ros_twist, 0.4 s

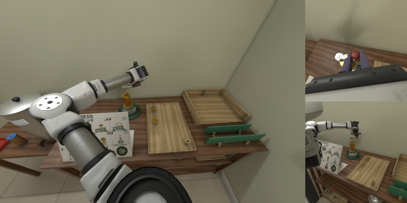R 890 91 301, 68 32 -66, 43 -90 0, 21. Base. Camera 252 -6 704, 73 -5 -69, -7 -100 0

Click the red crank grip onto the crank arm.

twist: {linear: {x: 0.000, y: 0.000, z: 0.000}, angular: {x: 0.00, y: 0.00, z: 0.00}}
gripper: {position: 0.036}
cmd_vel: {linear: {x: 0.000, y: 0.000}, angular: {z: 0.000}}
